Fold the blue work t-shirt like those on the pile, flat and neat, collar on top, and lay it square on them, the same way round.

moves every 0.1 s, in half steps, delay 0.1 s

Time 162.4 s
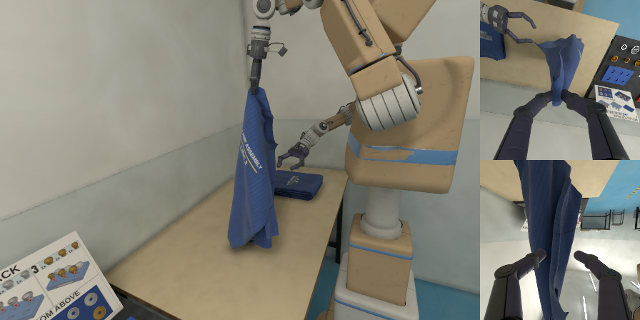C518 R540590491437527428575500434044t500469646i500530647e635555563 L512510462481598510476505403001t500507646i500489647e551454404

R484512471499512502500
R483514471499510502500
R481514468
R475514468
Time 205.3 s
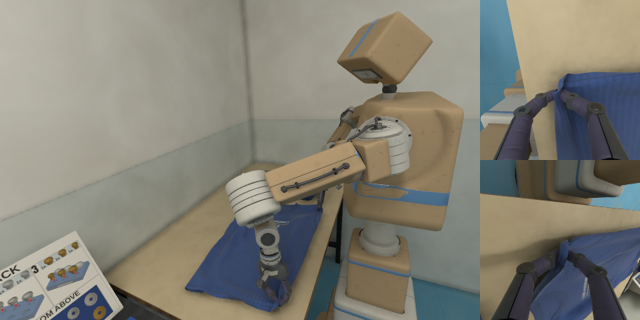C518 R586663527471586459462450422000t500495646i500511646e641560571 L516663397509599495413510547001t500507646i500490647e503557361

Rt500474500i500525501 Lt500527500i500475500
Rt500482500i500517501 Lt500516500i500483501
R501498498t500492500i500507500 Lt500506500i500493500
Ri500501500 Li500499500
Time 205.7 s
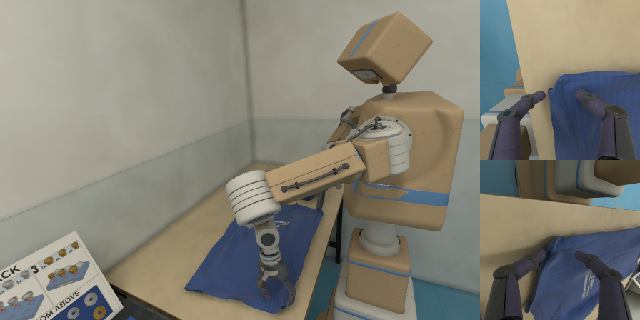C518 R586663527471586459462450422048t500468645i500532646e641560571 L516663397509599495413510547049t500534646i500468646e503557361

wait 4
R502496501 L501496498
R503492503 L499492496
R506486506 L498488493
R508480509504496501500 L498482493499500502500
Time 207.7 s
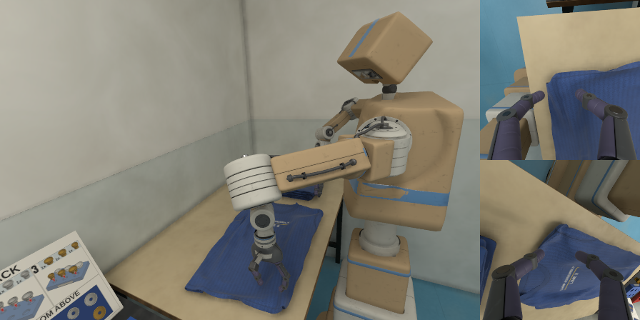C518 R586645535481594471500470404049t500467646i500532646e641548573 L510646397504600498412505548049t500533646i500467646e504545355

R487480506514472503500 L490480505
R487482506514472503500e462480500 L488482504501500503500
R487482506515472501500e463480498 L488484504
R488482504515472501500e467486497 L490484505
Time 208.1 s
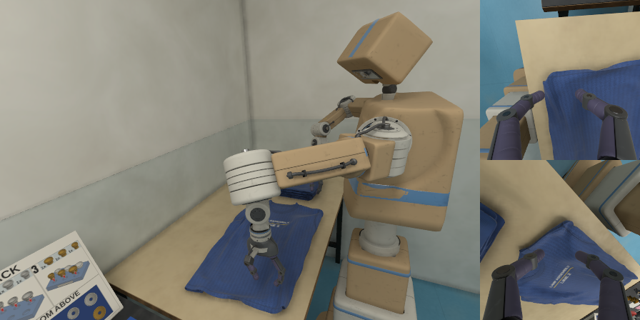C518 R583641536484596476519479404049t500467646i500532646e636545573 L508643398504600498412504548049t500533646i500467646e504543355

R486486504514470503500e465488497 L490484505
R488490504515470501500 L490488505501500503500
R490490505513468498500 L490488505
R488490504511466498500 L490488505
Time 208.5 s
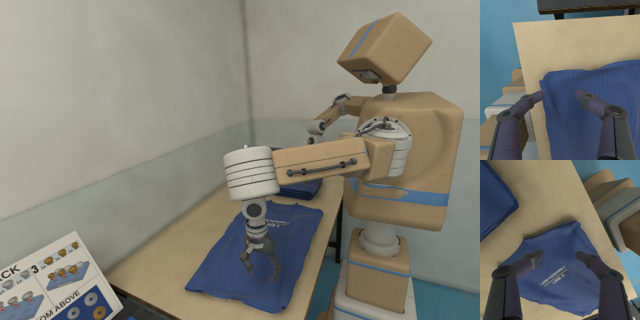C518 R580639538488598484540490409049t500467646i500532646e629542572 L505640399503600498412503547049t500533646i500467646e504541355

R486492504510466497500 L489490507
R486492504510464497500 L489490507501500503500
R486492504511464498500 L489490507
R487492502512466496500 L490490505501500503500
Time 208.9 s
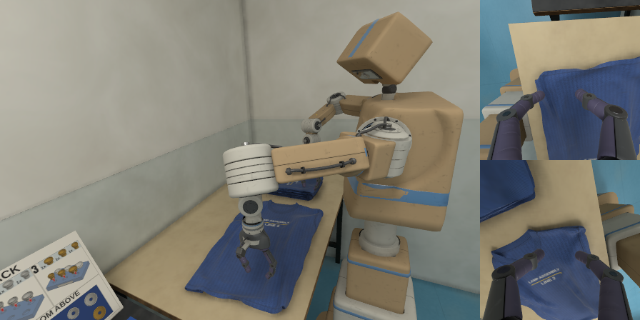C518 R577637539494599489563495422049t500467646i500532646e621540570 L502638401502600499412502547049t500533646i500467646e504540356

R486494504511466498500 L487492506
R489494502510470497500 L487494506
R491496501508474496500 L492494506
R493496502507478498500 L494494504501500503500
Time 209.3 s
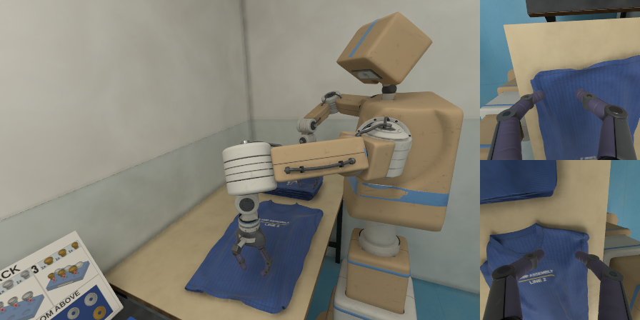C518 R574637540498600496580499440049t500467646i500532646e614538567 L499637402501600499412501547049t500533646i500467646e503539357

R494498500504484499500 L495494502
R496498501504488499500e484494492 L497496501
hold
hold
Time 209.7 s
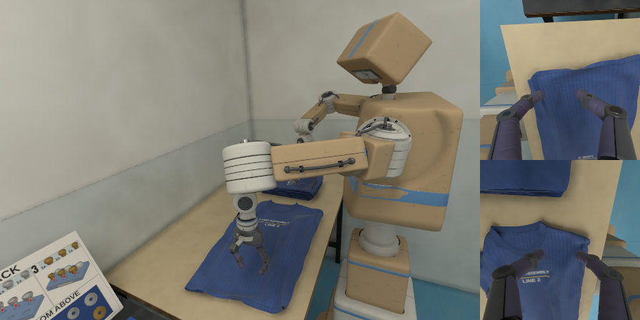C518 R572637541500600500588500452049t500467646i500532646e610537566 L498636403500600500412500547049t500533646i500467646e503539357

R503496499500500500500 L502496501
hold
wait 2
R503502499 L509500499
R501506498 L516504497
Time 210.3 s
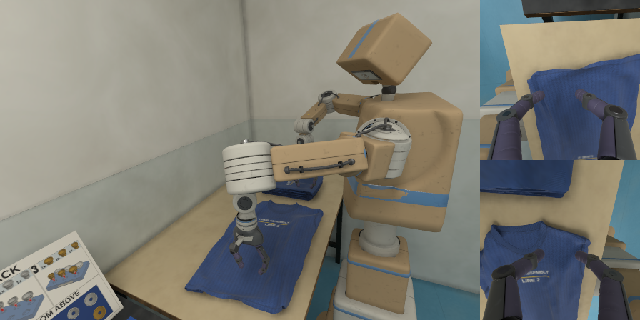C518 R572636541500600500588500452049t500467646i500532646e609537565 L498636403500600500412500547049t500533646i500467646e503539357

R499510497 L523510493
R499514497 L530516491e499506502
R499522497500502500500 L539522490500498500500
R497528497 L541526491
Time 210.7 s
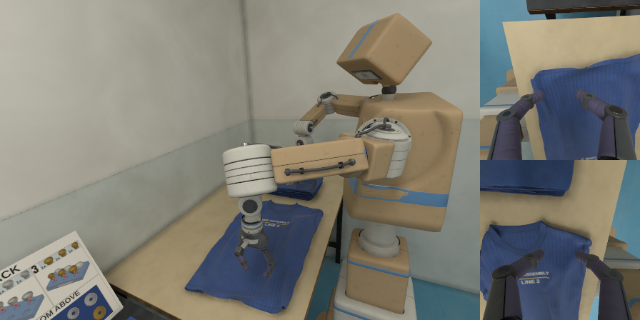C518 R571639540500600500588500452049t500467646i500532646e608538565 L502639402500600500412500548049t500533646i500467646e503541357

R497532497499502502500 L541530491500498500500
R497532497 L537532490500498500500
R499532496500502500500 L534534493
R499536497 L532536492500498500500
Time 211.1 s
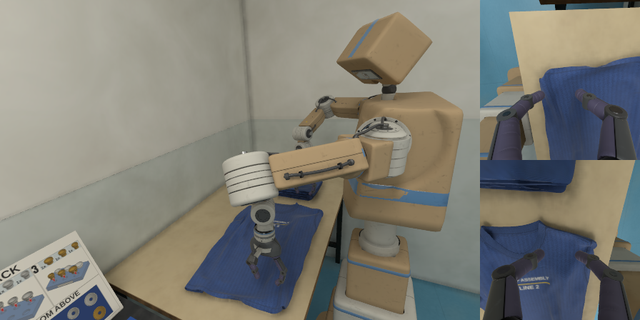C518 R570646540500600500587500451049t500467646i500532646e606543564 L510646400500600500411500546049t500533646i500467646e503545357

R499538497502502501500 L527536495
R501538498 L525536496500498500500
R503540499499502502500e499538496 L523540495
R501542498e498542493 L518542496
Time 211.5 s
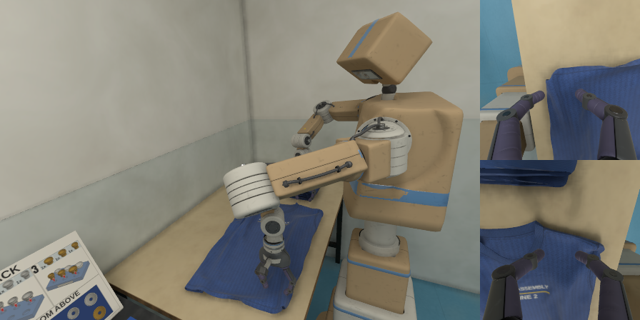C518 R569656539500600500586500450049t500467646i500532646e604551562 L517656399500600499411500545049t500533646i500467646e503554359

R503540499 L514540496
R503534499 L511534498502500501500
R503526499 L509526499
R501514498 L504514499
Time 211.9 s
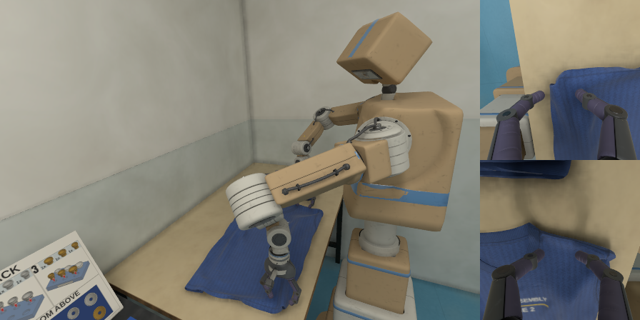C518 R569664539500600500586500449049t500467646i500532646e603557561 L519664398500600500411500545049t500533646i500467646e504558360

R503512499 L503512499e505516498
R503512499 L501512498e506518496
R502510501 L503510499
R502506501 L502506501
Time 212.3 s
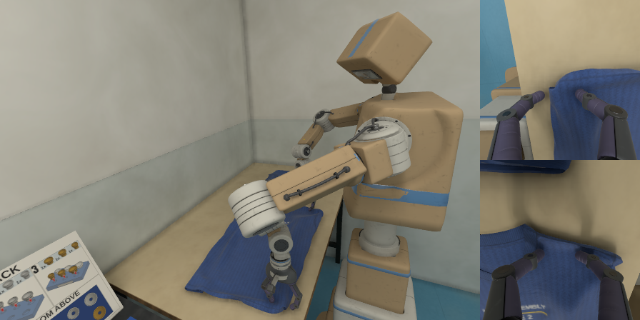C518 R569668539500600500586500449049t500467646i500532646e603560560 L519668398500600500411500545049t500533646i500467646e505562359

R501502498
L503500499
hold
Rt500504500i500494500
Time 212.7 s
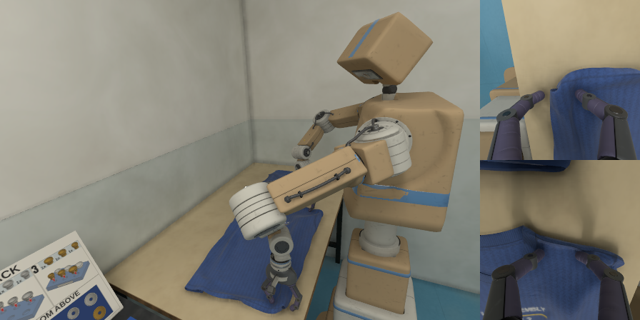C518 R569669539500600500586500449049t500467646i500532646e602560560 L519668398499600500411499545048t500532646i500467646e505563359

Rt500509499i500487498 Lt500496500i500505500
Rt500516496i500476494
Rt500524492i500466487 Lt500495500
Rt500523492i500471488 Lt500495500i500504500
Rt500517494i500479491 Li500504500
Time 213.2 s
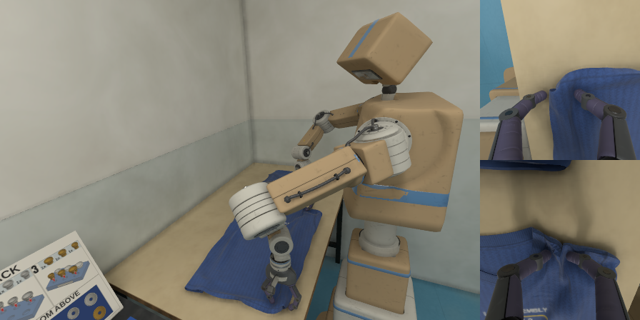C518 R569669539500600500586500449013t500482642i500512641e602560560 L519668398499600500411499545042t500530646i500472646e505563359

Rt500513496i500485495 Lt500495500i500504500
Rt500513496i500484494 Lt500495500i500504500
Rt500515495i500483493 Li500504500
Rt500516493i500481491 Lt500495500i500504500
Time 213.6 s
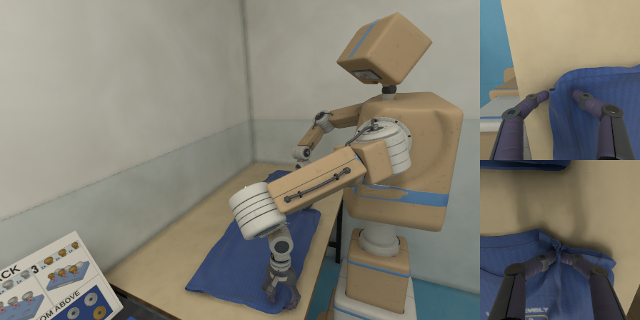C518 R569669539500600500586500449000t500489642i500505640e602560560 L519668399499600501411499545034t500527646i500476646e505563359

Rt500517493i500480490 Lt500495500i500504500
Rt500518492i500479489 Lt500495500i500504500
Lt500494500i500504501
Rt500519491i500478488 Lt500494500i500504501
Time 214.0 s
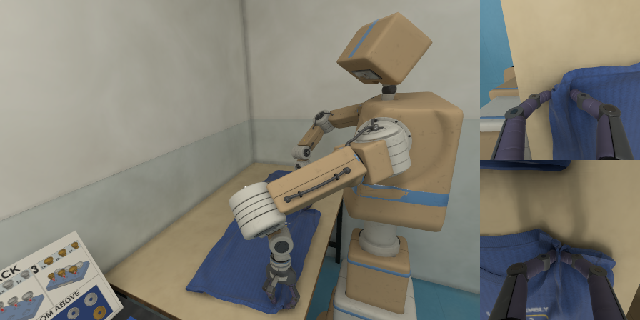C518 R569669539500600500586500449000t500489644i500505642e602560560 L519668399499600501411499545027t500524646i500480646e505562359

Lt500498500i500501500
Ri500477487 Lt500489496i500514494
Rt500519490 Lt500480492i500527487
Lt500475488i500533482
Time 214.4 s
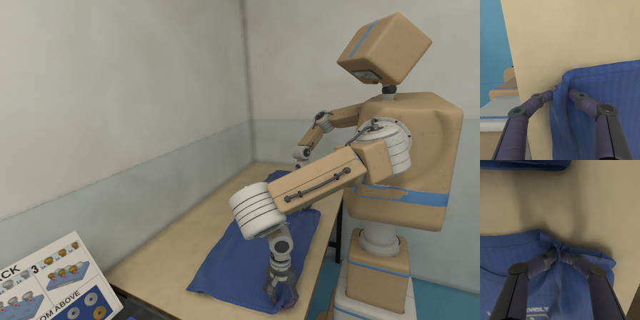C518 R569669539500600500586500449000t500490644i500506642e602560560 L519668399499600501411499545019t500520646i500485646e505562359

L503500499t500481491i500525486
hold
hold
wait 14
R503496499 L503494499
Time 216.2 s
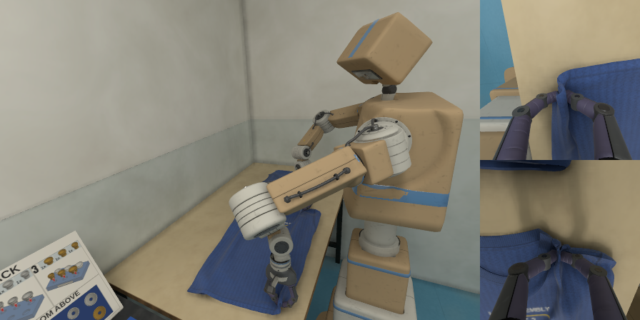C518 R569669539500600500586500449000t500490644i500506642e602560560 L519669398500600500411500545003t500512644i500493643e505563359

R503490499 L503490499
R503484499 L503484499t500482491
R502478501 L503478499
R504470501 L499470502i500525486
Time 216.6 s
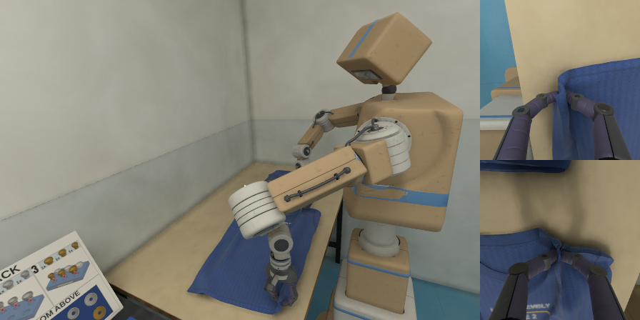C518 R569667539499600500586500449000t500490644i500506642e603559560 L520666398500600500411500545003t500512644i500493643e505562359

R506464500500498500500 L495466502
R507460498 L492460504500502500500
R507456498501498498500 L490456505
R510450497 L487452506498502499500
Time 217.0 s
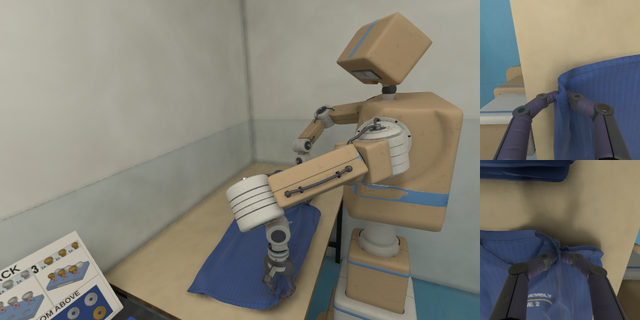C518 R570659539499600500587500450000t500490644i500506642e605554562 L518659399500600500411499545003t500512644i500493643e504557357

R510446497500498500500 L485448506
R511446498 L485446506500502500500
R511446498 L488446504
R510444497 L487444506
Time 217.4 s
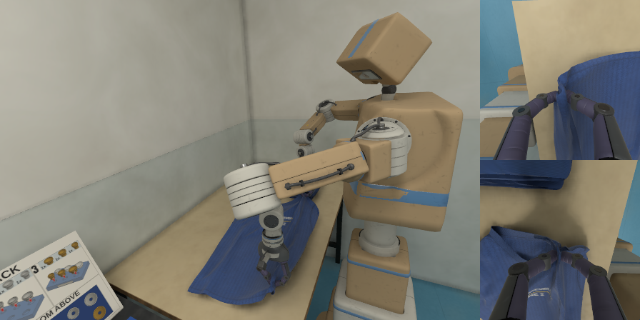C518 R572646538499600500587501451000t500490644i500506642e608546565 L514646400500600500411500547003t500512644i500493643e504549356

R510446495e507462504 L487446506
R510450497500498500500 L488450504498502499500
R510452497 L489452507
R510460495 L492458506
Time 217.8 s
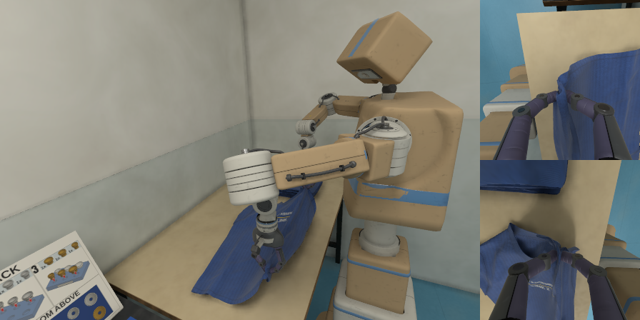C518 R574637538499600500588501452000t500490644i500506642e610540566 L511637402500600500412500547003t500512644i500493643e504543355

R510464497 L492462504
R507470498 L495470502
R505476498 L497476501500502500500
R505482498501498498500 L497482501
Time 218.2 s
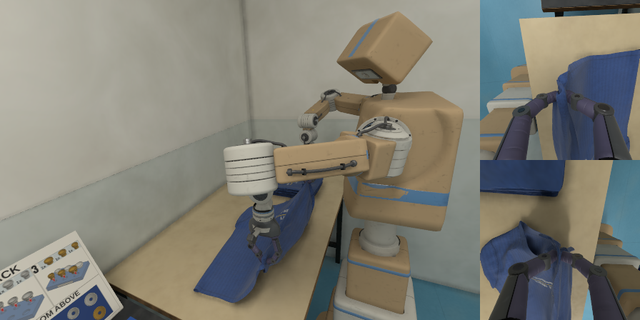C518 R575630537499600500588501452000t500490644i500506642e612535567 L510630403500600500412500547003t500512644i500493643e504539355

R505488498 L499488502e500490506
L500492500e500492506
R503496499 Le499496502
hold
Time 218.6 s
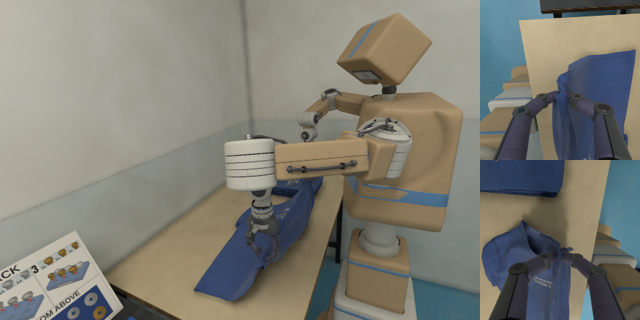C518 R575628537500600500588500453000t500490644i500506642e613534566 L509628403500600500412500548003t500512644i500493643e504536355

hold
hold
hold
L504498501
hold
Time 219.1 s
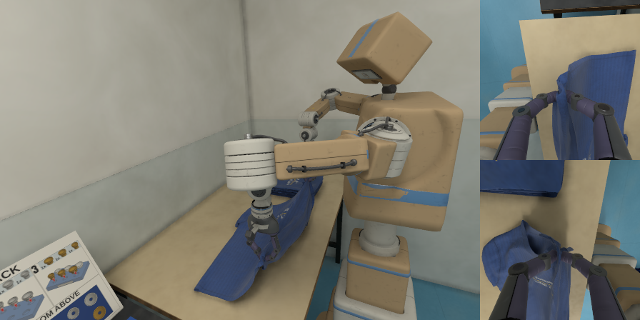C518 R575628537500600500588500453000t500490644i500506642e612534566 L509628403500600500412500548003t500512644i500493643e504536355

hold
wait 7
R502496501 L503494499
R503486499e503502503 L503486499e499504496
R503470499e506502506 L503472499e500506494
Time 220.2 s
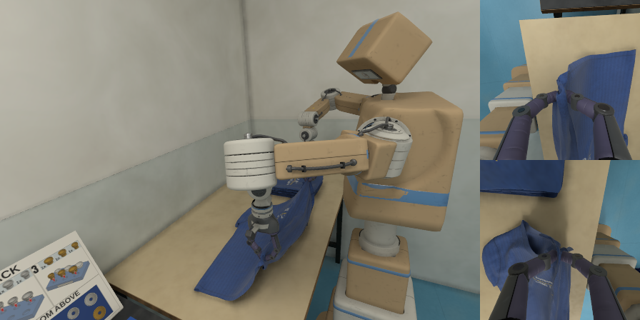C518 R575627537500600500588500453000t500490644i500506642e613534567 L509627403500600500412500548003t500512644i500493643e504537355

R503458499e506496506 L503458499e500496494
R502456501e505492504 L503454499e499490496
R503468499e501490503 L503468499e498488499
R503478499e497490501 L502478501e499490504
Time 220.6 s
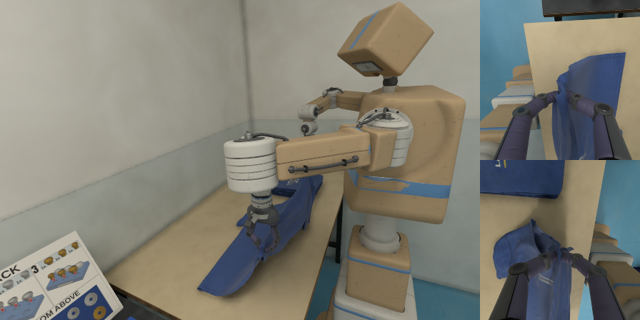C518 R576619537500600500588500453000t500490644i500506642e614532568 L509618403500600500412500548003t500512644i500493643e504535353

R502468501e499486502 L502470501e499484502
R502466501e499482502 L503464499e499476502
R503466497 L503464499e499464502
R503476499e498486499 L503476499e499480502
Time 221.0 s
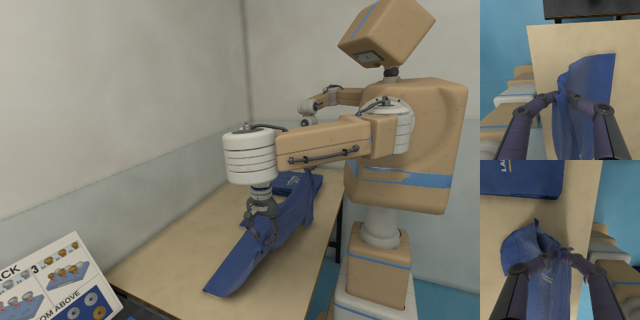C518 R575613537500600500588500453000t500490644i500506642e615530568 L509613403500600500412500548003t500512644i500493643e504532353

Re497496501 Le499498502
R503484499 L503484499e499482502
Re498494499 Le499488504
R503478499 L503478499e499480502
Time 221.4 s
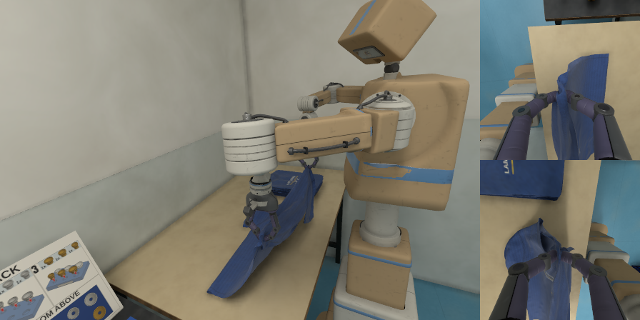C518 R575610537500600500588500453000t500490644i500506642e615527568 L509610403500600500412500548003t500512644i500493643e504527354

R502478501e498478499 L502478501
hold
Re498504499 L503496499e497504501
R503494499e499504497 L503494499e497500501
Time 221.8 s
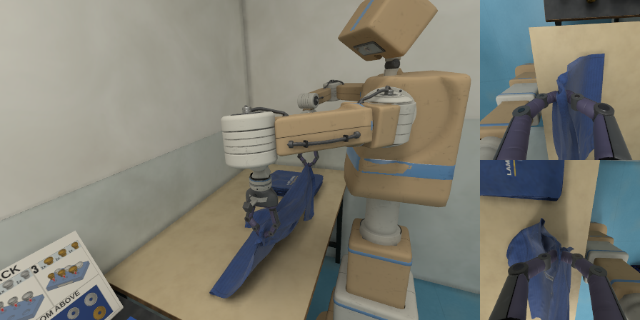C518 R575607537500600500588500453000t500490644i500506642e615525568 L509607403500600500412500548003t500512644i500493643e504525354

R503486499e499492497 L503486499e499492502
R503480499e499484497 L503480499t500481491e499486502
R503474499e498474499 L503474499e501474503
R503480499e501474498 L503478499e501474504
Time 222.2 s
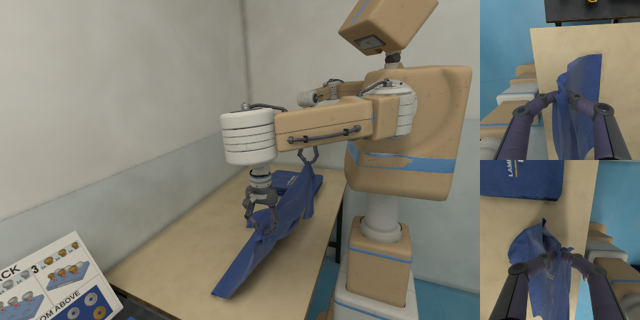C518 R575604537500600500588500453000t500490644i500506642e615521568 L509604403500600500412500548003t500512644i500493643e504521354

Li500526485
hold
hold
R503494499
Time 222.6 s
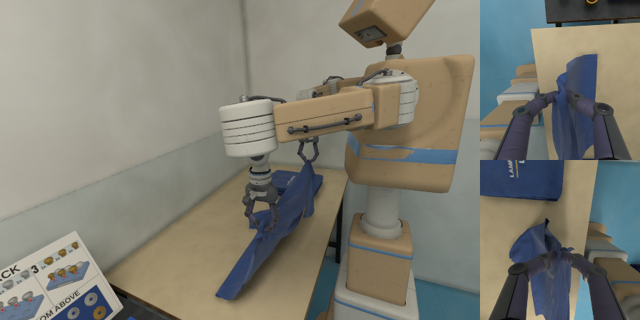C518 R575603537500600500588500453000t500490644i500506642e615520568 L509603403500600500412500548003t500512644i500493643e504520354

hold
hold
R503492499 L503492499
R504488499 L503488499
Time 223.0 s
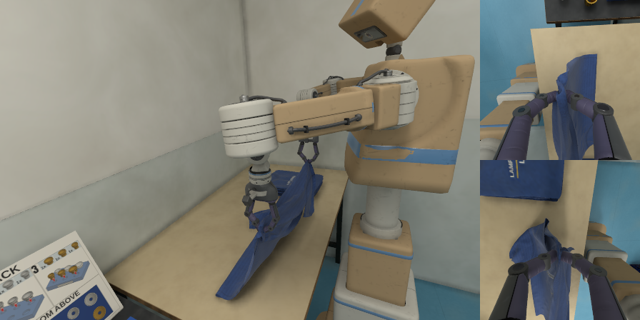C518 R575603537500600500588500453000t500490644i500506642e615520568 L509603403500600500412500548003t500512644i500493644e504520354

R507478498 L505478498e500476500
R510466497e504460501 L506466496e500460500
R514456496e506442500 L506456494e502454494
R516446495e511438498 L506446494e504444493
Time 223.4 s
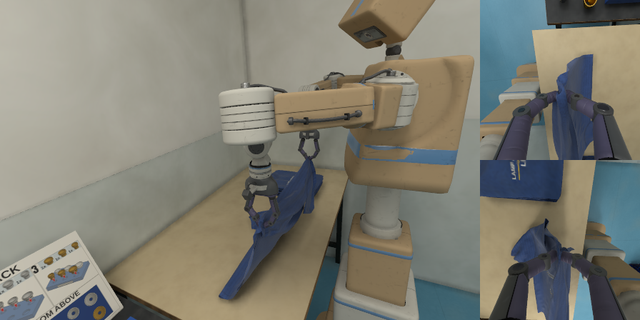C518 R577597537500600500588501453000t500490644i500506642e615515568 L509597403500600500412500548003t500512644i500493644e505515353

R517436493498500499500e514434496 L506436494e511438493
R515432493e517432493 L507434492500498500500e515436493
R516432495e519432488 L508432494e518436491
R515432494e522432484 L508430494e522436493
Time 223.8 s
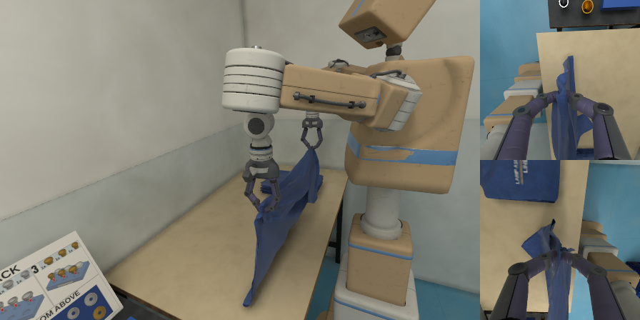C518 R580584535499600500588501453000t500490644i500506642e619501567 L511584401499600500412499547003t500512644i500493643e507502351

R515432494e524434481 L508432494e526438492
R515430494e525434477 L508432494e530440491
R513428494e528436474 L508430494e534438493
R513430494e529438472 L510430495e536440493
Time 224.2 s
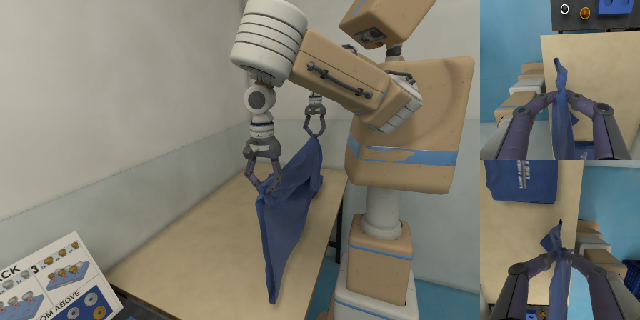C518 R582569534499600500588500453000t500490644i500506642e625486563 L512569400499600501412499547003t500512644i500493643e514488348

R513430494e528446474 L510430495e536450493
R513432494e525462477 L508430496e529462495
R511430493e522468480 L508430496e533462497
R510430495e520468477 L508432496e537458498
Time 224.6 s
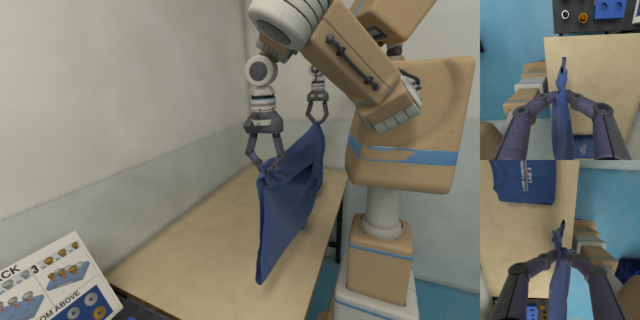C518 R585552533499600500588500453000t500490644i500506642e634473557 L514553399499600501412499547003t500512644i500493643e524475346

R510432495e523460470 L510432497e534462501
R510436495e522462467 L510434495e528470503
R510444495 L508444494e524476504
R508454496 L506454496e523476506
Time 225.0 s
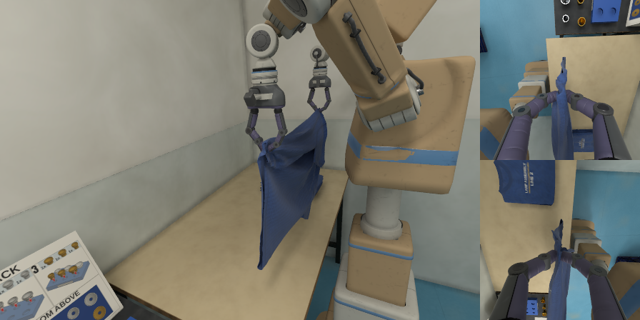C518 R587539532500600500588500453000t500490644i500506642e640466551 L515539398499600501412499547003t500512644i500493643e531468345

R505466498 L505464498e523476508
R504478499 L504478499e517482506
R504486499 L503486499e511490504
R503492499 L503492499
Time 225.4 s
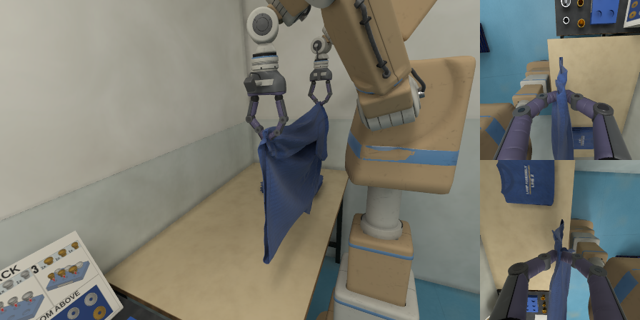C518 R587534532500600500588500453000t500490644i500506642e640464549 L515534398500600500412500547003t500512644i500493643e534465346

hold
hold
hold
hold
